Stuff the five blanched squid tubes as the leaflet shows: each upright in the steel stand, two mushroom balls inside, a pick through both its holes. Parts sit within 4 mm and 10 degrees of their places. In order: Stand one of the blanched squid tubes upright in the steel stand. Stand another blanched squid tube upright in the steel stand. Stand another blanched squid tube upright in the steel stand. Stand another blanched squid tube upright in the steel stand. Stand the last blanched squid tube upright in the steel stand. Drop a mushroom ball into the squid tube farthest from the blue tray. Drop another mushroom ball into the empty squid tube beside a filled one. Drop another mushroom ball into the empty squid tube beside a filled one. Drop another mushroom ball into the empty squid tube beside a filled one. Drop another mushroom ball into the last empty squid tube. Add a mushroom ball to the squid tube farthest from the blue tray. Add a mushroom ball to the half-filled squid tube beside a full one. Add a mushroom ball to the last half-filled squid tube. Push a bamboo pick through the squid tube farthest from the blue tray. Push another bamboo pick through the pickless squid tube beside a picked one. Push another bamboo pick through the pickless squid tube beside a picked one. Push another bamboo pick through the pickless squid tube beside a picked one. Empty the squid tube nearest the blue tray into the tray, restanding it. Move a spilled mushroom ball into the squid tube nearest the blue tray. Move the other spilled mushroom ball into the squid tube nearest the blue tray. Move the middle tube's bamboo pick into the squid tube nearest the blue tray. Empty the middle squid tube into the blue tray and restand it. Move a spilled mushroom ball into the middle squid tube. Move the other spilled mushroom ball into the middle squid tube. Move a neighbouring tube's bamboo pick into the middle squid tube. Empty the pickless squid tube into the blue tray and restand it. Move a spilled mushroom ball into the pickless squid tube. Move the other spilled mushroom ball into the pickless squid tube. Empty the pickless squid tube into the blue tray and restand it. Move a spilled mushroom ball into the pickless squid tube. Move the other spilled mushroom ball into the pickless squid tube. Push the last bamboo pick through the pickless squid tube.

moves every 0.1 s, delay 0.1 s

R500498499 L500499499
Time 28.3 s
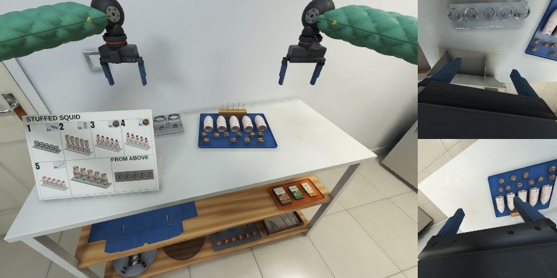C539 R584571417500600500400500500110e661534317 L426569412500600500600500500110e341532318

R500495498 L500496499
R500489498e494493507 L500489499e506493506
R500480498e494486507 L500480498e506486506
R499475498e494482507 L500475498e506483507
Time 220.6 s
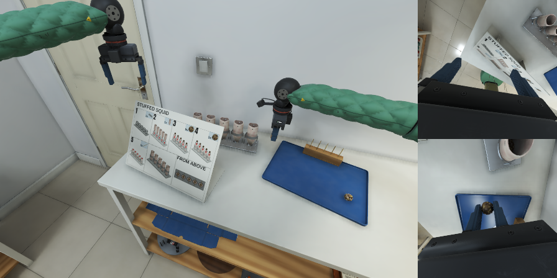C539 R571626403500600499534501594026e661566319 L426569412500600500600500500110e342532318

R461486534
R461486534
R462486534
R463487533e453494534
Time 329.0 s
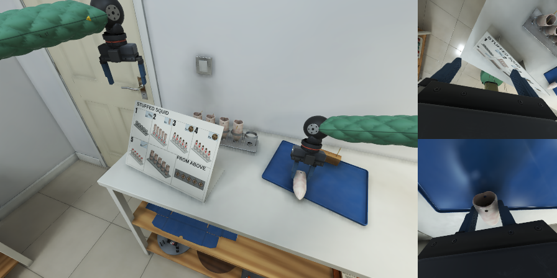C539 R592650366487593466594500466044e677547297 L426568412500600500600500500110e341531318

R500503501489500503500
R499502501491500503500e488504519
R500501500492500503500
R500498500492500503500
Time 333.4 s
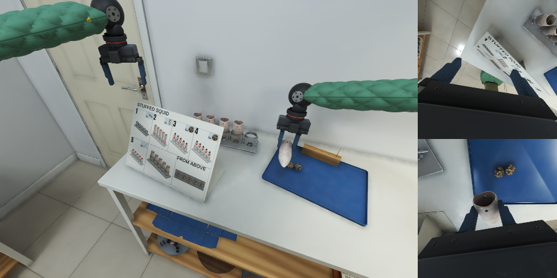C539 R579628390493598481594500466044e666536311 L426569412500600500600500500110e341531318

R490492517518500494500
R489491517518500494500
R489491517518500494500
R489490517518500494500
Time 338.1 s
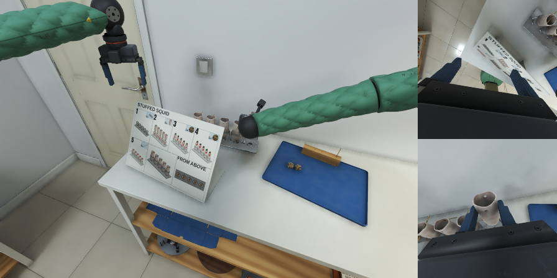C539 R554619429530541586594500467044e639534337 L426570412500600500600500500110e342531318

R501513499
R501513499
R501513499e497521505
R501511499e500524503
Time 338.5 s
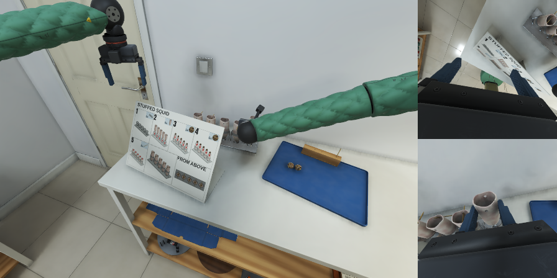C539 R554625429531541586594500466044e638537339 L426570412500600500600500500110e342531318

R501509499e501522502
R501506499e498516503
R501506498
hold
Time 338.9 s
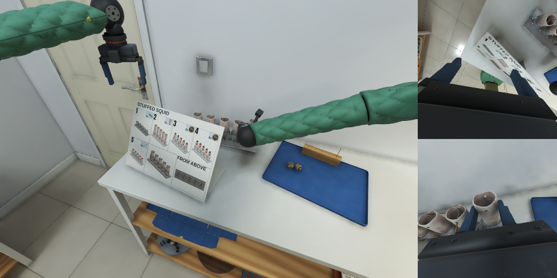C539 R554629429531541586594500466044e639544338 L426569412500600500600500500110e342531318

hold
hold
hold
R501502499
R501506499
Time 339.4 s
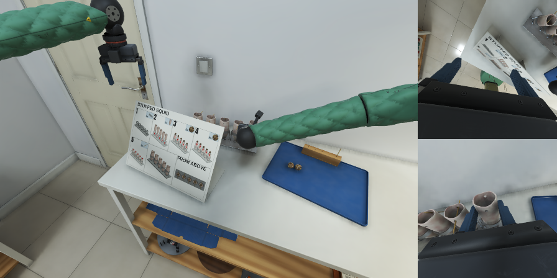C539 R554630429531541586594500466044e639545339 L426569412500600500600500500110e342531318

R501508499
R501507499
R501504499
R501501499
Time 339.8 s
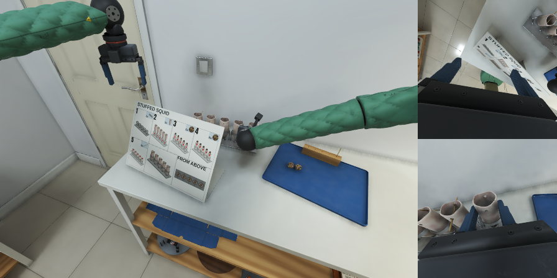C539 R554633429531540586594500466044e639547339 L426569412500600500600500500110e342531318

hold
R501499499500500500513
hold
hold
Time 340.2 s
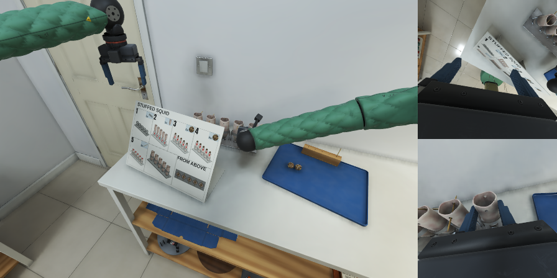C539 R554634429531541586594500466044e639548339 L426569412500600500600500500110e342531318

hold
R500497497
R497490489
R494481479
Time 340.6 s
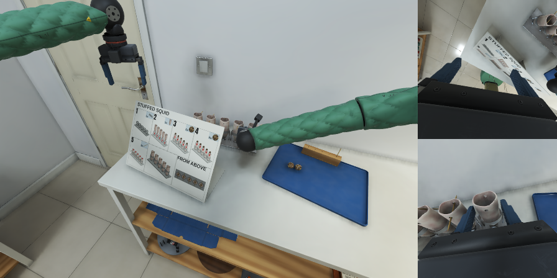C539 R554634429531541586594500466057e639548339 L426569412500600500600500500110e342531318

R495472469500501501500e504489496
R500469466499502503500e509486492
R510473472498504508500
R518484481496506514497
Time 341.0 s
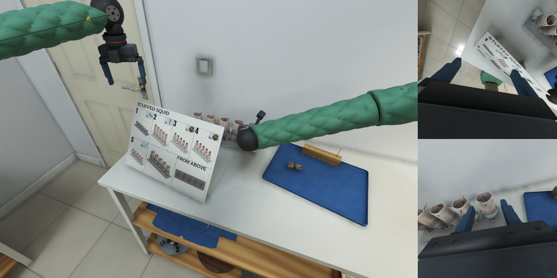C539 R553623417531542585594503465057e642542336 L426569412500600500600500500110e342531318

R521491487495508517500
R518494490495509517500
R516495490495510517500
R514495490495509517500
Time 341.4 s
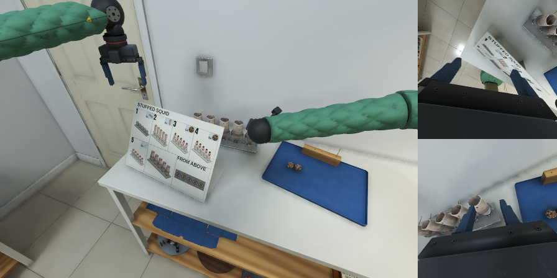C539 R560619412529555578586522453054e653543327 L426569412500600500600500500110e342531318

R514496489496509517500
R515497489496510517500e516505484
R515498489496510516500
R515498490496510516497
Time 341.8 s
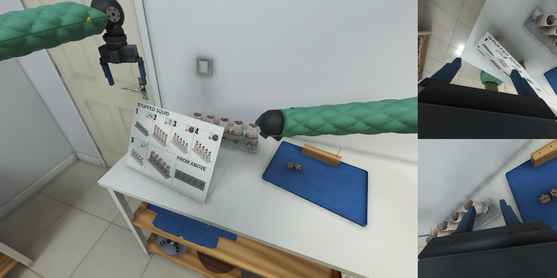C539 R566619407524567571571538440054e662546318 L426570412500600500600500500110e342532318

R515501489495510517497
R515500489496511517500
R515501489496511516500
R514501489496511516500
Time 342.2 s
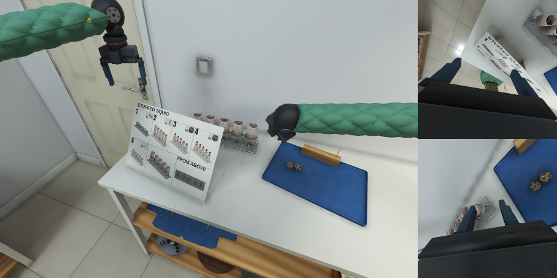C539 R571619404518575564553547429051e669549309 L426570412500600500600500500110e342531318

R514502490496511516500
R514503490497511515500
R514504490497512515500
R513504490497512515500
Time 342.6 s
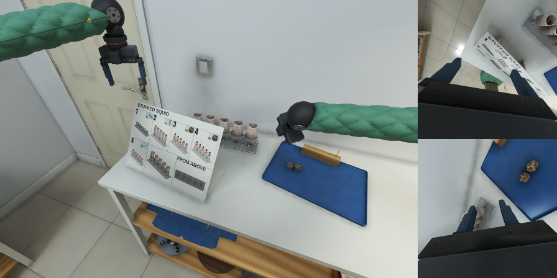C539 R578621399509582557525553419051e676552300 L426570412500600500600500500110e341531319

R512505490497512515500e509505484 Le505503506
R513506490497512516497e508505484
R512506490497512516500
R512506490497512515500
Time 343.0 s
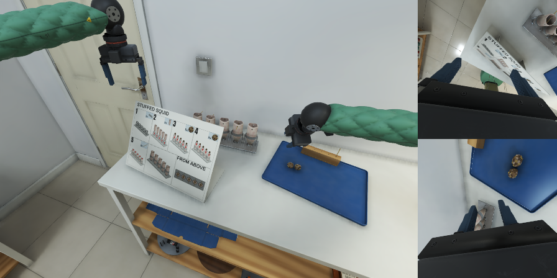C539 R583623396500585552498552415048e681553291 L426569412500600500600500500110e341531319

R512507491497512515500
R512508491497512515500
R512508491496513515500
R511507492497512515500
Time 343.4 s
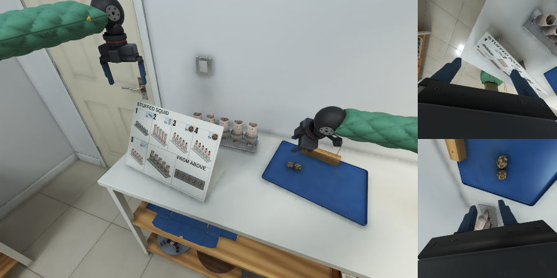C539 R589626392490586549471545415048e686556281 L426569413500600500600500500110e341531319

R510508492497512515500
R510509492497513515500
R509509492497513515500
R510510492497513514497
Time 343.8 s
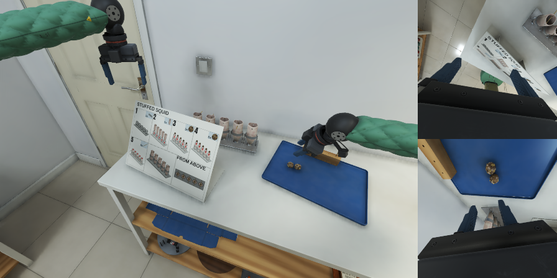C539 R593630390481586548450534420048e689559273 L426569413500600500600500500110e341531319

R509509493497513514500e503503490
R510510493497513515500e504501488
R509510493498513515500
R511513492498513514500
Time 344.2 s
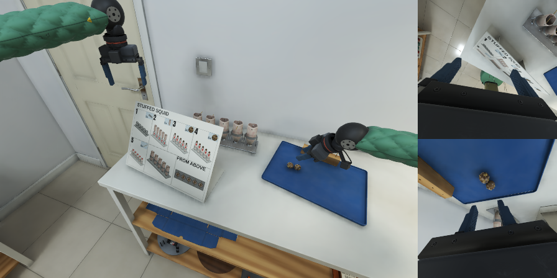C539 R598636387471582549428515432045e691561265 L426569413500600500600500500110e341531319

R513516491498510512500
R514520491498508509500
R509519493499505506500
R502514497
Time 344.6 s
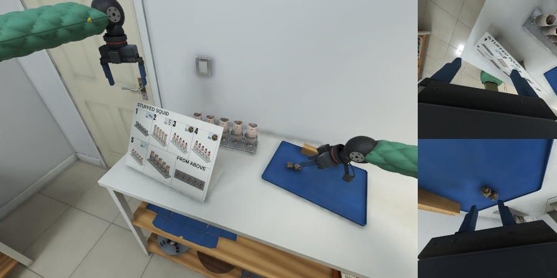C539 R603644384465578551418500443045e693562258 L426569413500600500600500500110e341532319

R499507499
hold
hold
hold
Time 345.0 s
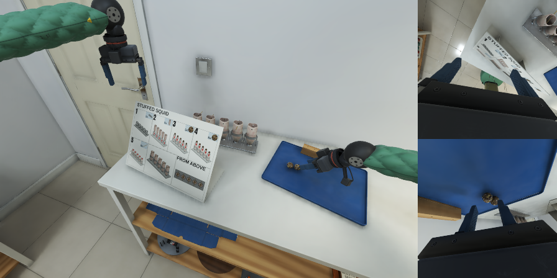C539 R603647384465578552417500444045e693563258 L426569413500600500600500500110e341532319

hold
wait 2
R497498499
hold
hold
